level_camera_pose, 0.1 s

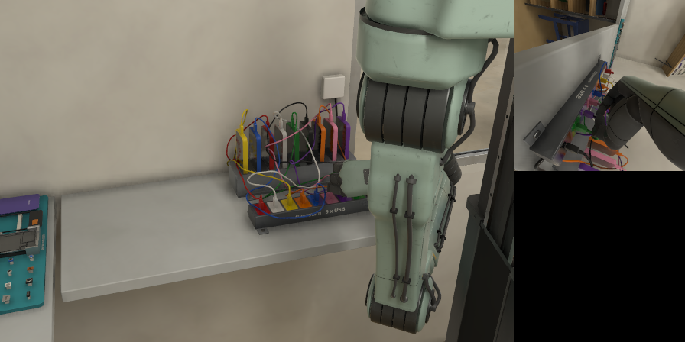R 199 690 1234, -25 44 86, -96 0 -28, 0, tips 22 47 128, 25 62 130, 8 53 82, -14 50 73. Camera 1612, 0 47 88, 100 1 0
R550672558475544586404500472000t500500500i500500500m500500500r500500500

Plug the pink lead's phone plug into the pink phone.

R550673559t500502499i500499499m500500501r500500501
